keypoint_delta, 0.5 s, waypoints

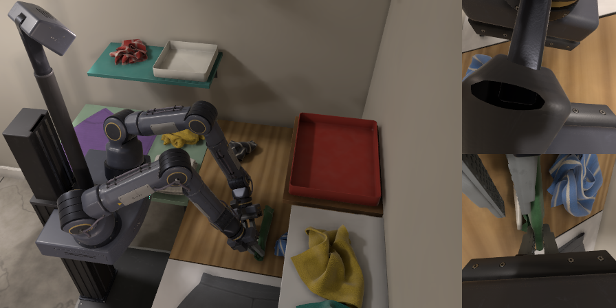R 75 1370 876, 60 79 -14, 77 -62 -17, 13. L 50 1362 939, 21 68 -71, -86 47 20, 17. Base. Camera 2154, -1 70 72, 100 2 0

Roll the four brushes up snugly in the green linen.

R499495500506497499496505501 L496506498512496497510492497 B500500500
